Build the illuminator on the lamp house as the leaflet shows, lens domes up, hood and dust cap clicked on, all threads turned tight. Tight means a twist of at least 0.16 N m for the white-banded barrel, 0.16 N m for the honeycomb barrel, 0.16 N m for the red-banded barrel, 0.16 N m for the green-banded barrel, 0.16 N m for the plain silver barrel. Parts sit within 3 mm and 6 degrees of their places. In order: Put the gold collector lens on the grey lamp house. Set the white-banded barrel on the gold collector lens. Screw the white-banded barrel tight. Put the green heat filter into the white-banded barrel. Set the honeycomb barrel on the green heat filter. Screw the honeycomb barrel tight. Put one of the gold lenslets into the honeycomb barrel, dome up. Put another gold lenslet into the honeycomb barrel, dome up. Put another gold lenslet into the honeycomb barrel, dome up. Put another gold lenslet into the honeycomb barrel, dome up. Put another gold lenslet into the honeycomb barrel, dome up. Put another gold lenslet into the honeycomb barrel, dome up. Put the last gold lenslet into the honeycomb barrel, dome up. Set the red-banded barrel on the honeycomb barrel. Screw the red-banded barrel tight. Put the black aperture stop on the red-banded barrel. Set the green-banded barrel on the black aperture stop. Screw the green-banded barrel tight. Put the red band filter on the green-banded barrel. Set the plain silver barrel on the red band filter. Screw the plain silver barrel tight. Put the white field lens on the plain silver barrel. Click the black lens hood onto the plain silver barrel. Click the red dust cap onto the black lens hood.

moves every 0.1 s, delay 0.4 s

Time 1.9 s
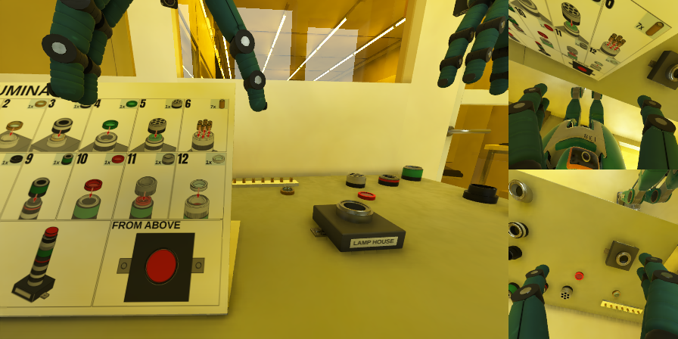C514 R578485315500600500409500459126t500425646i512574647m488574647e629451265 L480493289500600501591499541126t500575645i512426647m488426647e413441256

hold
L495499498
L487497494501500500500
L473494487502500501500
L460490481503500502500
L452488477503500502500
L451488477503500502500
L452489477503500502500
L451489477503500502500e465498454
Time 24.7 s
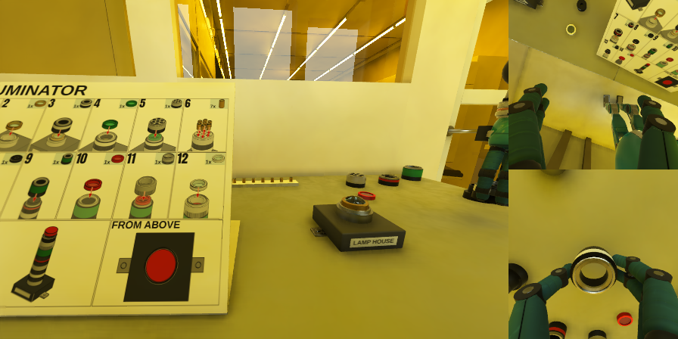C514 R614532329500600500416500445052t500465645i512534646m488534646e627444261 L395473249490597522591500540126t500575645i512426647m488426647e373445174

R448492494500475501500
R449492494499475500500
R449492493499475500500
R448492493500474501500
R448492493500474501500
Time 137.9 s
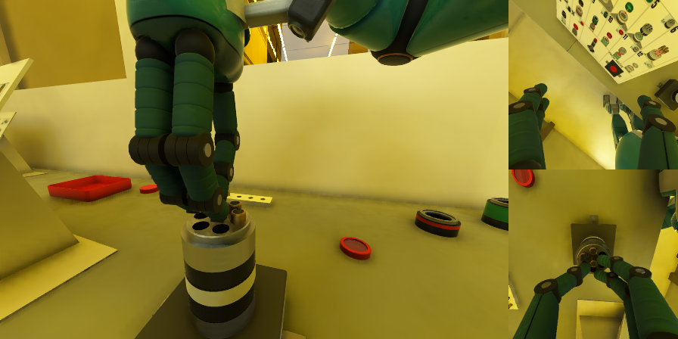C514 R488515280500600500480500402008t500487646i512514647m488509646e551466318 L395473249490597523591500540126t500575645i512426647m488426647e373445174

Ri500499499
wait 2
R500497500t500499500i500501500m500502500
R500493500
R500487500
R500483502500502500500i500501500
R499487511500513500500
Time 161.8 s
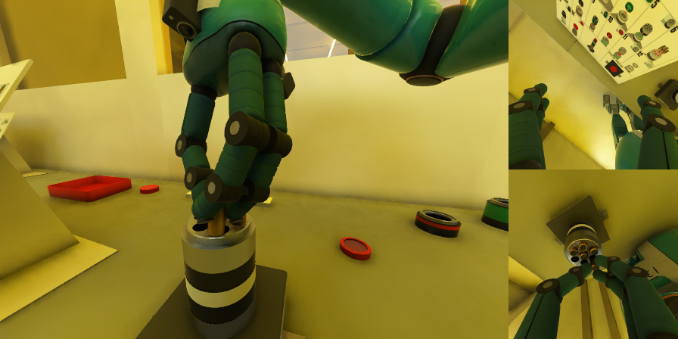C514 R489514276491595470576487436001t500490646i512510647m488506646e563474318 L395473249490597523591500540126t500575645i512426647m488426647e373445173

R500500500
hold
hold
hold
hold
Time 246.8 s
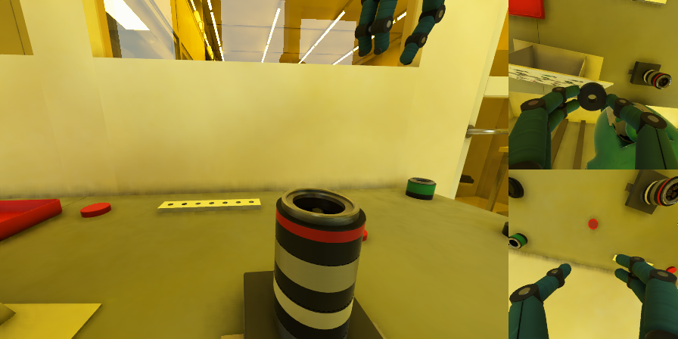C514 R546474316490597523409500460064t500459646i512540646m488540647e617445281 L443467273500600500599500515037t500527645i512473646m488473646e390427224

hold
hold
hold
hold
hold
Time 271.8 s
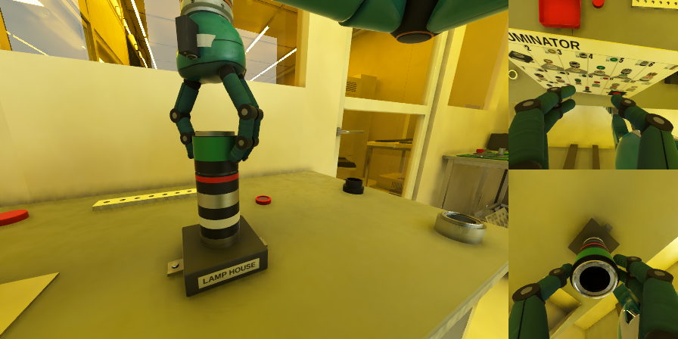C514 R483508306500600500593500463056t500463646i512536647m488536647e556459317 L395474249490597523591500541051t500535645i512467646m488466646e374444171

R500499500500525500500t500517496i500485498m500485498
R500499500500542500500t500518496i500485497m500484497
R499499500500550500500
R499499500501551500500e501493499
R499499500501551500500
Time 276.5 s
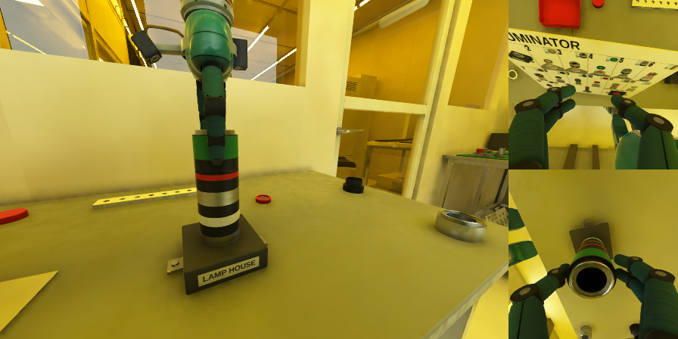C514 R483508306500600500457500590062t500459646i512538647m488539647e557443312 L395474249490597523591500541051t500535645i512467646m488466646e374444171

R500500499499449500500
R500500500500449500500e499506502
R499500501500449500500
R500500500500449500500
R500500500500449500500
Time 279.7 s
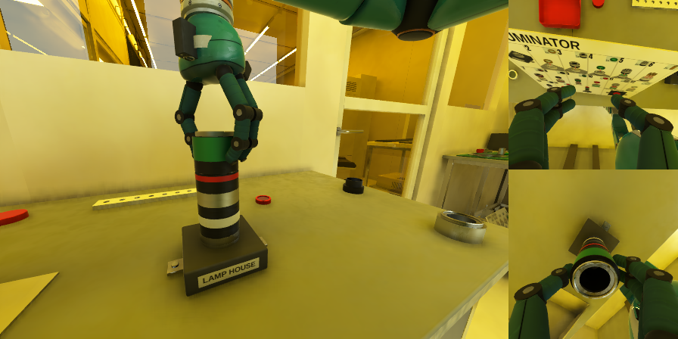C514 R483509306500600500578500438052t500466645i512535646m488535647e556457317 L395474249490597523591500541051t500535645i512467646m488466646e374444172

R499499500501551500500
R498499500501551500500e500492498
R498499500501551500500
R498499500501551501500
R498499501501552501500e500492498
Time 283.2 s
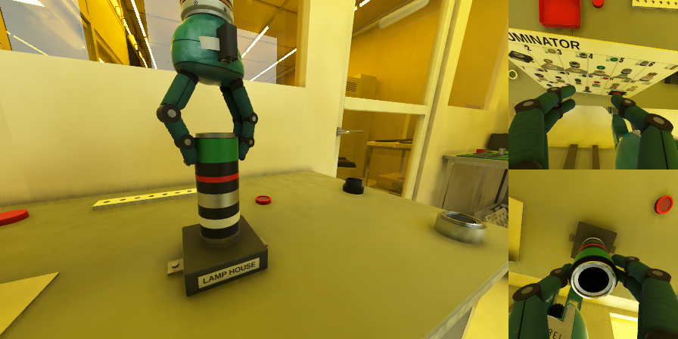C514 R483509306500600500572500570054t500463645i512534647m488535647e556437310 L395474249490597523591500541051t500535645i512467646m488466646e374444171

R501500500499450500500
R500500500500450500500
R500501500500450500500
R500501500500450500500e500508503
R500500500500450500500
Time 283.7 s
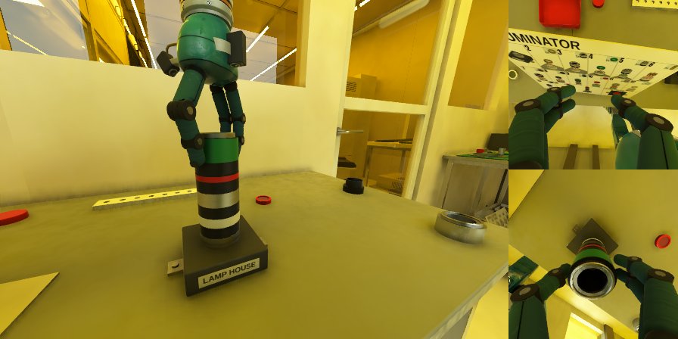C514 R483509306500600500515500599061t500460645i512537647m488538647e557441312 L395474249490597523591500541051t500535645i512467646m488466646e374444171

R500499500500450500500
R500500500500450499500e499506502
R500501500499450499500
R499500500499450500500t500501500i500501500
R500501500500450500500e500507502
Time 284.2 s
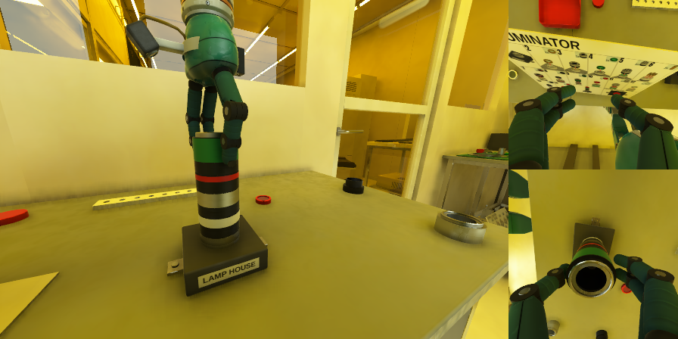C514 R483509306499600500428499569061t500459646i512538647m488538647e557446314 L395474249490597523591500541051t500535645i512467646m488466646e374444172

R500500500500450500500
R500500499500450500500
R500500500500450500500e499506502
R500500500500449499500
R500499500500450499500
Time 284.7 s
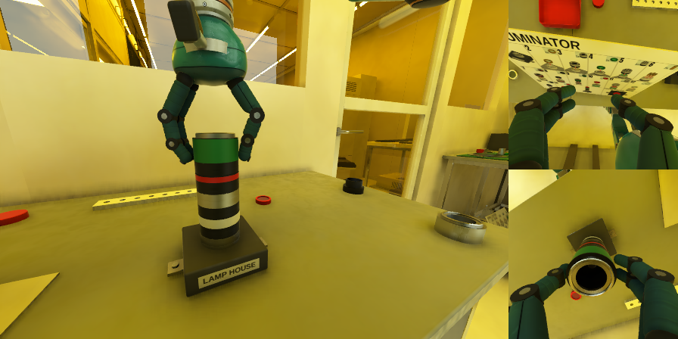C514 R483509306500600500402500480061t500460646i512538647m488538647e557450315 L395474249490597523591500541051t500535645i512467646m488466646e374444171

R500499500499450500500e500505501
R500500500499450500500
R500501500500450500500
R500501500500454500500
R500500500500471500500
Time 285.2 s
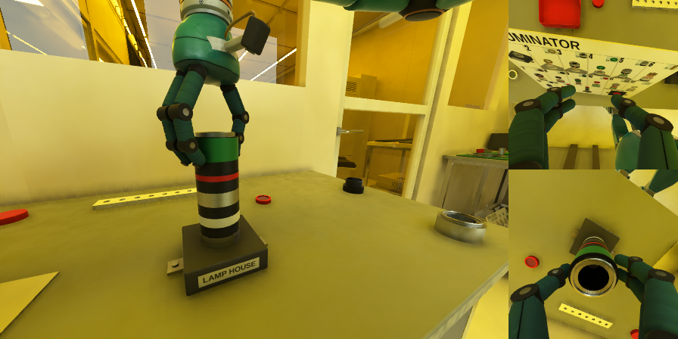C514 R483509306500600500460500408061t500460646i512538647m488538647e557453316 L395474249490597523591500541051t500535645i512467646m488466646e374444171

R500499500500490500500
R500500499
hold
hold
hold
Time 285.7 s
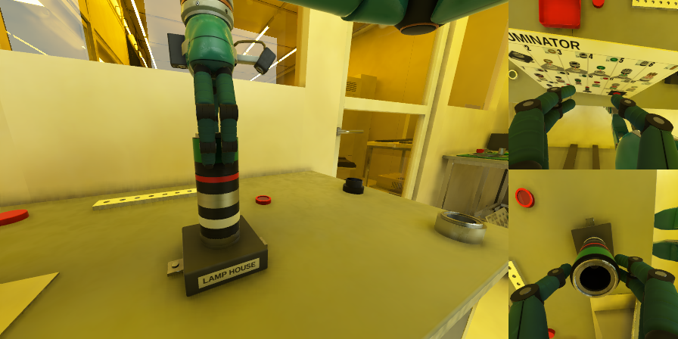C514 R483509306500600500532500405061t500460646i512538647m488538647e556457316 L395474249490597523591500541051t500535645i512467646m488466646e374444171

Rt500505500i500495500m500495500
hold
R500500500500501500500t500505500i500495500m500495500
R500500501500502500500t500501500i500499500m500499500e500496499
R500500501500503500500t500507499i500495499m500494499
R500500501500509500500t500514497i500490498m500489498
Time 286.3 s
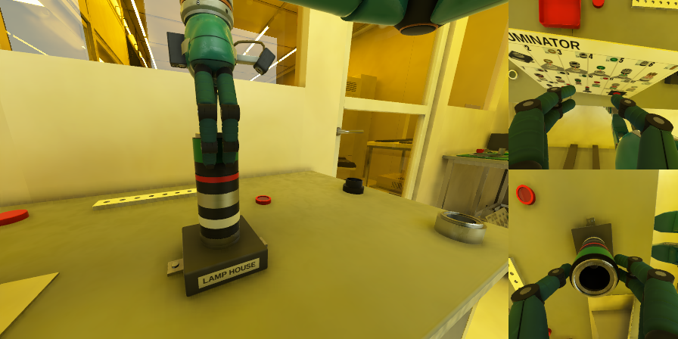C514 R483509306500600500532500405056t500463646i512536647m488536647e556457316 L395474249490597523591500541051t500535645i512467646m488466646e374444171

R500500500500527500500t500518496i500485497m500485497
R500500500501545500500
R499499500501553500500t500518496i500485497m500484497e500491498
R499499500500554500500
R499499500500554501500m500485497
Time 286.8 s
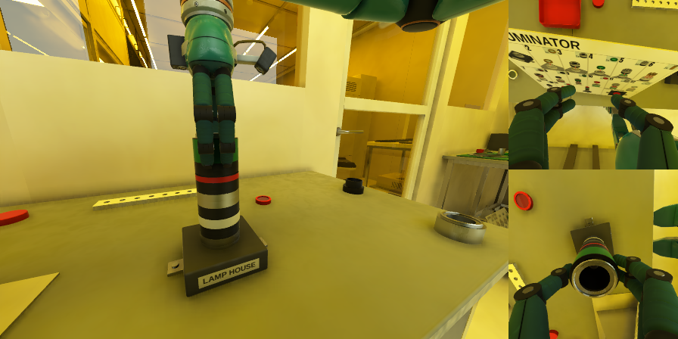C514 R483509306500600500511500401052t500465645i512535646m488535647e556456316 L395474249490597523591500541051t500535645i512467646m488466646e374444171

R499499500501555501500e502492498
R499499500501555500500
R499499501500555500500e498490497
R498499501500555500500
R498499501501555501500
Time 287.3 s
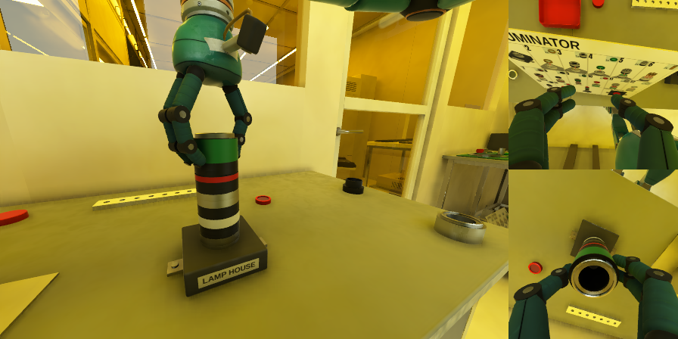C514 R483509306500600500421500439052t500465645i512534646m488534647e557452315 L395474249490597523591500541051t500535645i512467646m488466646e374444171

R499499501501555501500
R499499501500555501500e501491497
R498499501500554500500
R498499501501555500500
R498499501501554501500e499489496
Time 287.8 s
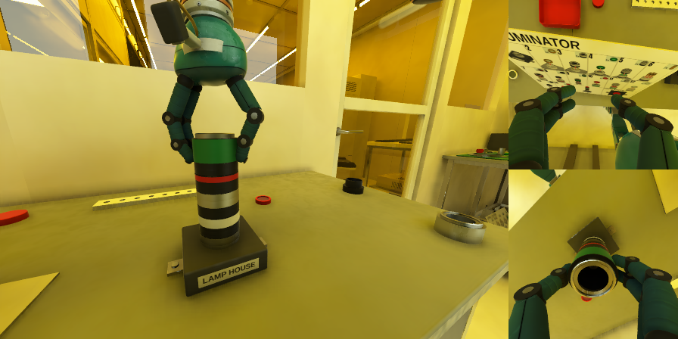C514 R483509306500600500408500538052t500465646i512533646m488533647e557448314 L395474249490597523591500541051t500535645i512467646m488466646e374444171

R498499501501553501500
R498499502501547500500
R498499502501538500500
R498499502501528501500
R499499502501520501500e500493497
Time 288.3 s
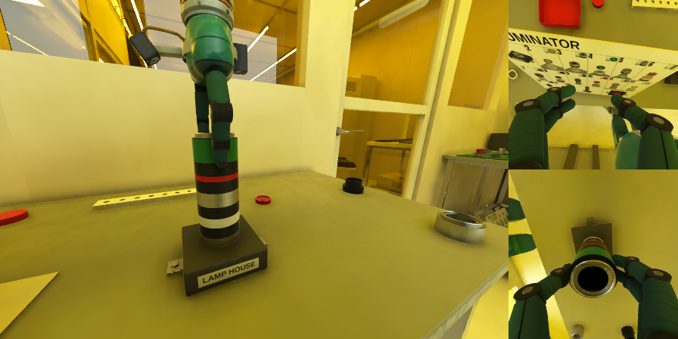C514 R483509306500600500485501599052t500464646i512533646m488533647e556442312 L395474249490597523591500541051t500535645i512467646m488466646e374444172

R499498502501511500500
hold
hold
R499499502500501501500
hold
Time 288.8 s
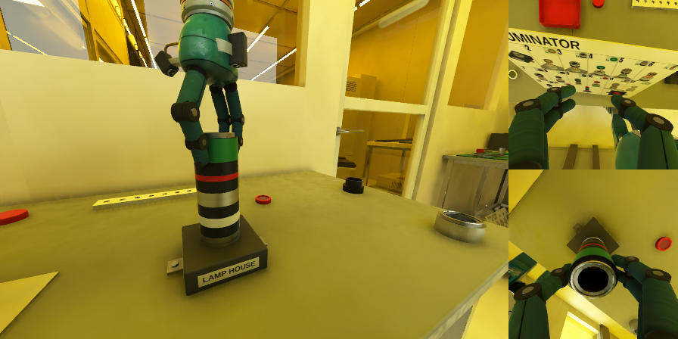C514 R483509306500600500532500595051t500464646i512533646m488533647e556439311 L395474249490597523591500541051t500535645i512467646m488466646e374444172

hold
R500500500500500500500
hold
hold
hold
Rt500517496i500490498m500489498
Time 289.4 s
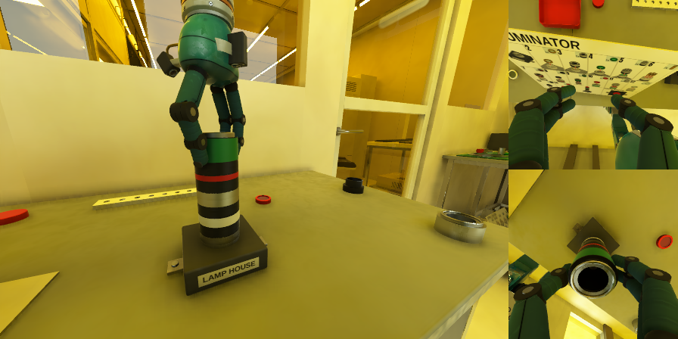C514 R483509306500600499532501595051t500465646i512533646m488533647e557440311 L395474249490597523591500541051t500535645i512467646m488466646e374444172

Rt500507499i500496500m500495500
Rt500499500i500501500m500501500
Rt500498500i500502500m500502500
Rt500497500i500503500m500503500
Rt500496500i500504500m500504500
Rt500495500i500505500m500505500
Rt500497500
Rt500499500
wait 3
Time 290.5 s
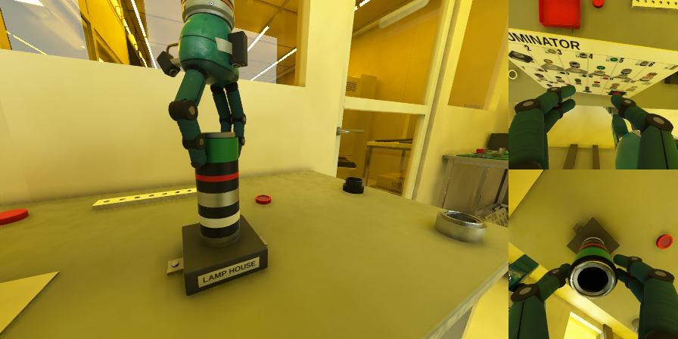C514 R483509306500600499532501595064t500458646i512539646m488539647e557440311 L395474249490597523591500541051t500535645i512467646m488466646e374444172

R499493501501500500500t500501500
R499484501t500505500i500496500m500496500
R499474501t500503500i500497500m500497500
R501468504500501500500t500505500i500496500m500496500
R507468518500505500500t500512498i500491499m500491499
R513475534500508500500t500518496i500486498m500486498
R517491544500510500500t500498500i500501500m500501500
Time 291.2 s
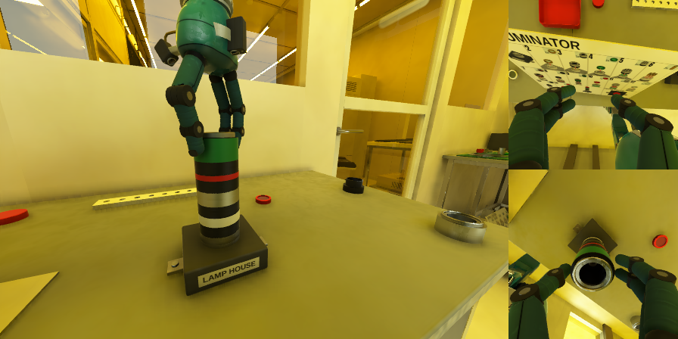C514 R483502306500600500532500595060t500461646i512538646m488538647e557437310 L395474249490597523591500541051t500535645i512467646m488466646e374444172

R519508548500510499500e510508503
R518521546500510499500t500489502e507510504
R516528543501510500500m500503500e506515506
R514535539501510500500e504518507
R513538536501510500500e502519507
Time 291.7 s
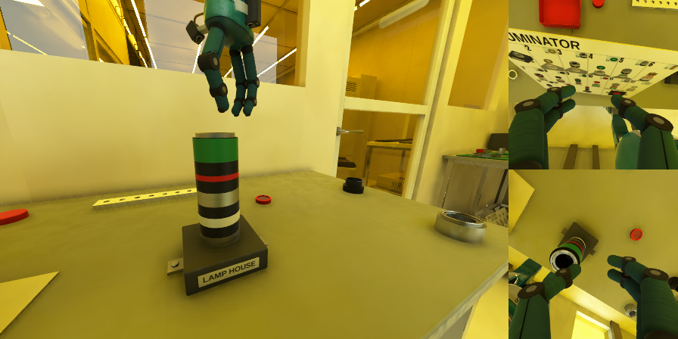C514 R490494325500600500546500589048t500467645i512532646m488533646e562437310 L395474249490597523591500541051t500535645i512467646m488466646e374444172

R513541534501510500500
R512543531501509500500
R511545528501509500500
R509544526501509500500
R506534519501508500500
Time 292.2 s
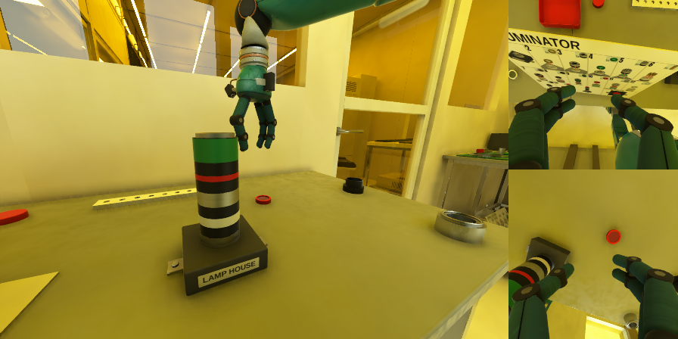C514 R498513346500600500562500578056t500463645i512536646m488536647e564447313 L395474249490597523591500541051t500535645i512467646m488466646e374444172

R504523511501505500500
R502511505
hold
hold
hold
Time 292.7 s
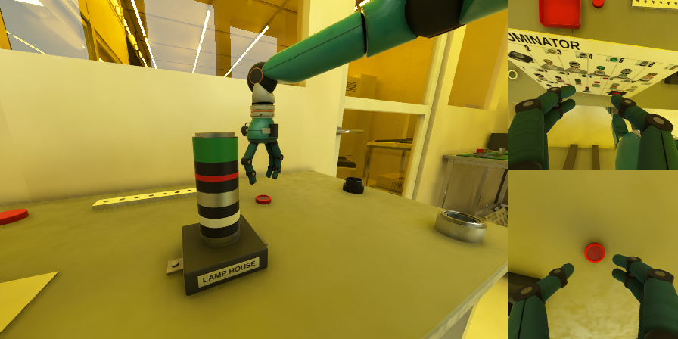C514 R502534358501600501573499568056t500463645i512536646m488536647e561459317 L395474249490597523591500541051t500535645i512467646m488466646e374444171

hold
R500509499e499501500
R499519498499501501500e497506501
R499523498
R500522500
R500517500
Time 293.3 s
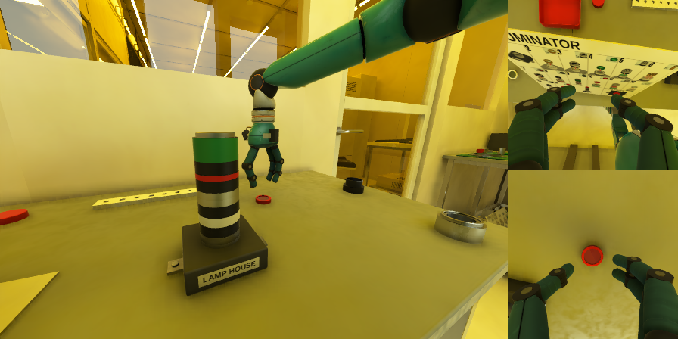C514 R502536359500600501573499568056t500463645i512536646m488536647e561459317 L395474249490597523591500541051t500535645i512467646m488466646e374444172

R500511500
R500506500
R500505500
hold
hold
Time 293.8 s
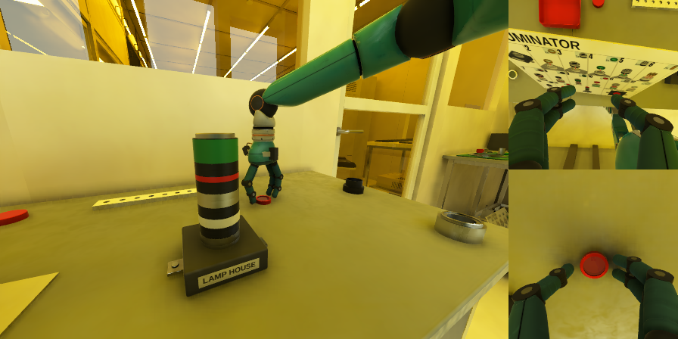C514 R502546358500600500574500567056t500463645i512536646m488536647e560465317 L395474249490597523591500541051t500535645i512467646m488466646e374444171

hold
R500501500t500504500i500496500m500496500
R500500500t500512500i500488500m500488500
R500499500
Rt500502500i500499500m500499500
Rt500504499i500497500m500497500
Rt500508498i500495499m500495499
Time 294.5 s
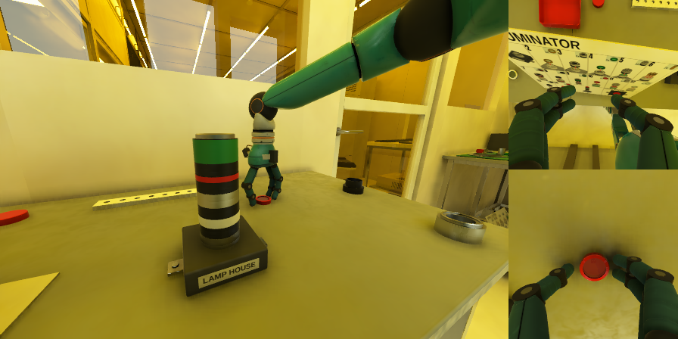C514 R502547358500600500574500567053t500464645i512535646m488535646e560465318 L395474249490597523591500541051t500535645i512467646m488466646e374444172

Rt500510498i500492499m500492499
hold
R500499500t500509498m500492499
R500491500500499500500i500493498m500492498
R500479498500497500500
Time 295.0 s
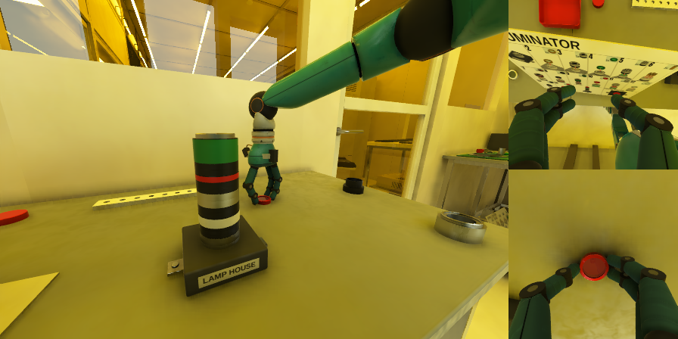C514 R502547358500600500574500567037t500473645i512527647m488527647e560465318 L395474249490597523591500541051t500535645i512467646m488466646e374444171

R498465491500491500500
R496454484499486500500e508473495
R495451477499485500500
R494453471500485499500
R492455468500484499500
R492458466499485500500
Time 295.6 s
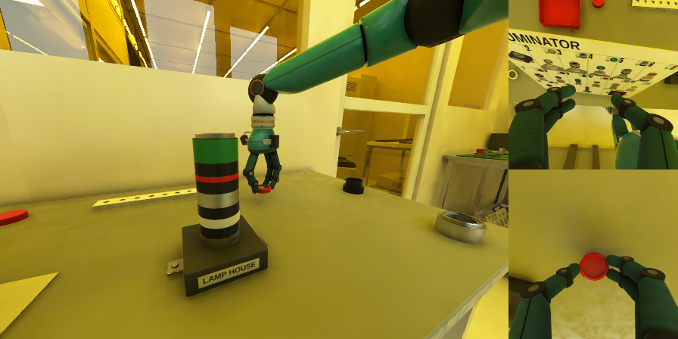C514 R501532355499600500565500576037t500473645i512526646m488526647e563457316 L395474249490597523591500541051t500535645i512467646m488466646e374444171

R492461463499485500500
R491463461499484500500e503478491
R491465459499484499500
R490467457499485499500
R489471455499485500500
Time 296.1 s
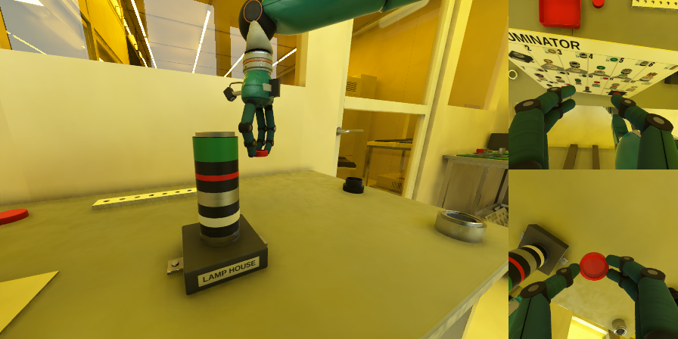C514 R497507336500600500539500592037t500473645i512526646m488526647e568444312 L395474249490597523591500541051t500535645i512467646m488466646e374444172

R490474455499485500500
R493483464499489500500
R495491476500493500500
R497496489500496500500
R499499497
